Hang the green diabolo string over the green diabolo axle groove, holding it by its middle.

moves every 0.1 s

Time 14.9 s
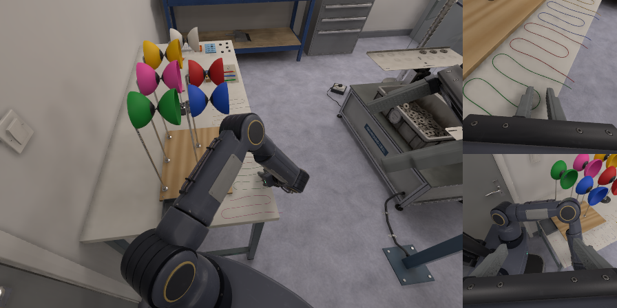C551 R552556303426565517526504597110e581534218 L534700385462569562585500552021e507599345

L500508500
L500505499
hold
hold
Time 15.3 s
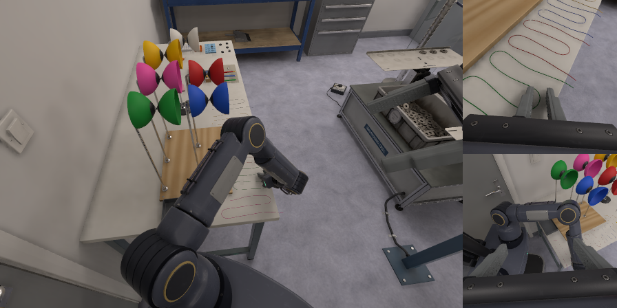C551 R552556303426565517526504597110e581534218 L534703385462569562585500552021e508601345

L499501499500500500479
hold
hold
hold
hold
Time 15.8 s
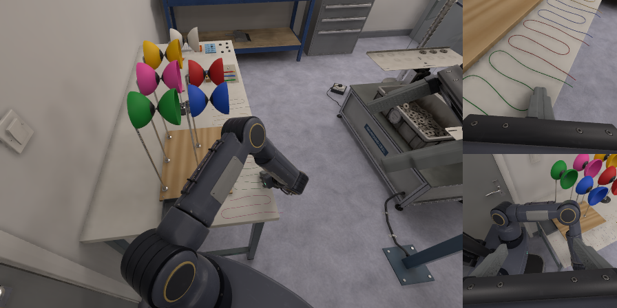C551 R552556303426565517526505597110e580534218 L534702385462568562585500552000e508601345

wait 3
L499500499
L499498499
L499496499
L499492500
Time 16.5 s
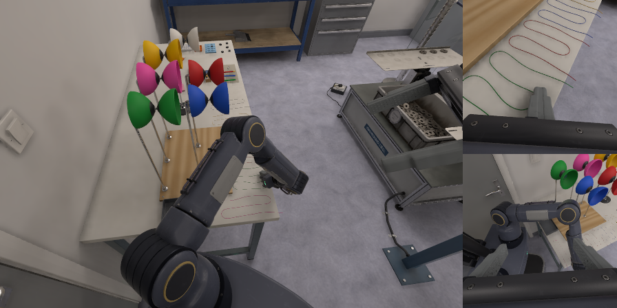C551 R552556303426565517526505597110e580534218 L533702385462569562585500552000e508600345

L499485500
L500479499
L500477499
L499479499
